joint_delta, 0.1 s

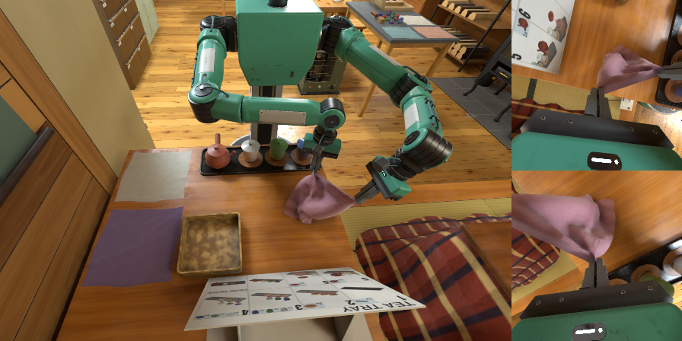R joints 83 5 -83 82 -105 95 -85, 604 78 131, 10 -4 -99, -35 -94 0, 3. L joints 80 27 -69 61 94 -87 -55, 762 165 175, 2 -40 -91, -100 -5 1, 2. Torso joints 533. Base. Camera 1104 -180 725, -64 7 -76, 8 100 2

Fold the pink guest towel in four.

R523526509537515514456501 L515513491543490501581502 B500500500
